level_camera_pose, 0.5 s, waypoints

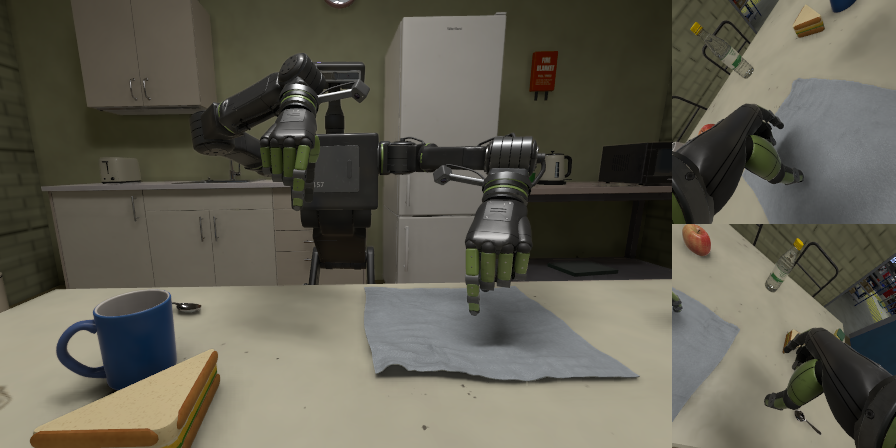R -50 42 457, 0 100 1, -8 1 -100, 51, tips 15 1 124, 16 91 125, 6 44 74, -10 40 67, -21 39 60. L 208 182 415, 0 100 0, 56 0 83, 51, tips 15 -1 125, 15 -92 126, 6 -44 75, -10 -40 66, -22 -39 60. Camera 989, 0 18 98, 100 2 0
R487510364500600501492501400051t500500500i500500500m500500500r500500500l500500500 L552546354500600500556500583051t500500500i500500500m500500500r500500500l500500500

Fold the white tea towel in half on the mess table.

R509529362500600500491500400030t500515500i500484500m500500501r500500501l500500501 L570543357500600500525500597027t500483499i500515500l501500500
